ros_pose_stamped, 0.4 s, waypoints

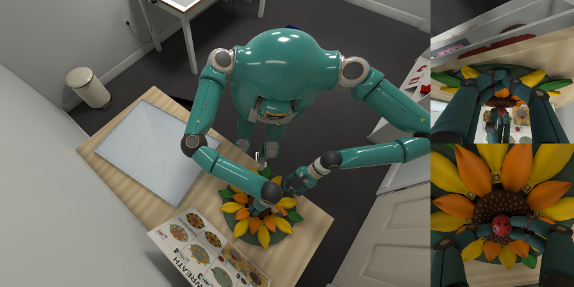R 503 -20 826, 0 0 -100, 79 -61 0, 24, tips 0 -22 129, 12 20 130, -12 18 129. L 419 103 808, 30 -43 -85, 83 56 1, 0, tips 0 8 144, 12 -1 143, -12 -2 146. Base. Camera 651 -150 1711, -42 -10 -90, -13 99 -5
right_pose: {position: {x: 0.5032, y: -0.0204, z: 0.8260}, orientation: {x: -0.897, y: -0.442, z: 0.002, w: 0.001}}
right_gripper: {position: 0.0238}
right_thumb: {thumb_x: 0.0000, thumb_y: -0.0222, thumb_z: 0.1289}
right_index: {index_x: 0.0115, index_y: 0.0196, index_z: 0.1300}
right_middle: {middle_x: -0.0115, middle_y: 0.0177, middle_z: 0.1294}
left_pose: {position: {x: 0.4193, y: 0.1032, z: 0.8083}, orientation: {x: 0.449, y: 0.850, z: -0.125, w: 0.244}}
left_gripper: {position: 0.0000}
left_thumb: {thumb_x: 0.0000, thumb_y: 0.0075, thumb_z: 0.1439}
left_index: {index_x: 0.0115, index_y: -0.0006, index_z: 0.1432}
left_middle: {middle_x: -0.0115, middle_y: -0.0017, middle_z: 0.1457}
base: {forward: 0.0000, left: 0.0000, turn_left: 0.000}

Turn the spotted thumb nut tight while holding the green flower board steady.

right_pose: {position: {x: 0.5048, y: -0.0188, z: 0.8256}, orientation: {x: -1.000, y: -0.005, z: 0.001, w: -0.001}}
right_gripper: {position: 0.0090}
right_thumb: {thumb_x: 0.0000, thumb_y: -0.0126, thumb_z: 0.1252}
right_index: {index_x: 0.0115, index_y: 0.0121, index_z: 0.1274}
right_middle: {middle_x: -0.0115, middle_y: 0.0112, middle_z: 0.1269}
left_pose: {position: {x: 0.4190, y: 0.1043, z: 0.8035}, orientation: {x: 0.448, y: 0.851, z: -0.126, w: 0.242}}
left_thumb: {thumb_x: 0.0000, thumb_y: 0.0075, thumb_z: 0.1444}
left_index: {index_x: 0.0115, index_y: -0.0039, index_z: 0.1461}
left_middle: {middle_x: -0.0115, middle_y: -0.0019, middle_z: 0.1453}
base: {forward: 0.0000, left: 0.0001, turn_left: 0.000}
